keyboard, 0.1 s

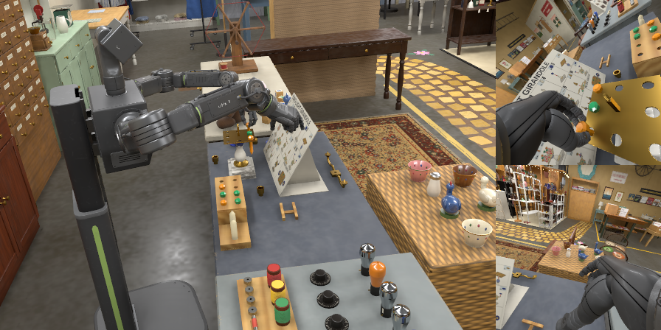R 80 563 1314, 5 87 48, 99 0 -11, 53, tips 12 -5 104, 12 84 105, 5 37 62, -8 34 55, -18 33 50. L -51 768 1856, 1 100 0, -77 1 64, 15, tips 13 -24 104, 20 -52 105, 5 -53 105, -9 -36 47, -18 -35 43. Base. Camera 961, -3 46 89, 100 7 0

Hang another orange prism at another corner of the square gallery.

L> f2 x15
